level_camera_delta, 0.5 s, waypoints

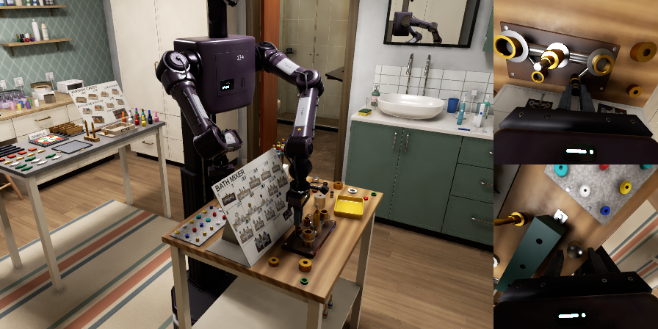R -116 770 1480, 1 100 0, -98 1 -22, 47. L 181 733 1177, 0 100 0, -44 0 -90, 14. Base. Camera 814, 0 40 92, 100 1 0

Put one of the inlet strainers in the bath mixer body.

R500500500500500500500 L504501499500500500497 B500500500
